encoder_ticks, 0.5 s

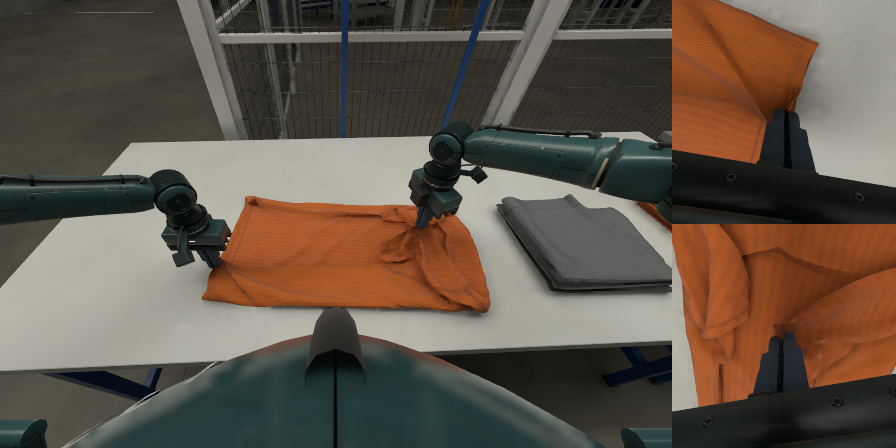R joints 86 38 -102 84 88 -75 -64, 522 -205 886, 1 0 -100, -94 -35 -1, 2. L joints 91 53 -118 101 85 -64 49, 440 276 843, -1 1 -100, 1 100 0, 3. Torso joints 415. Base. Head 0 48. Camera 108 0 1341, 67 0 -74, 0 -100 0
3028,2477,891,3001,3052,1192,1319,2,3088,2649,706,3201,3019,1319,2604,3,415,0,0,2048,2047,2595

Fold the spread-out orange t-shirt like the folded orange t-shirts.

2984,2439,892,2907,3044,1224,1269,0,3073,2639,707,3179,3017,1330,2597,0,415,0,0,2048,2046,2595
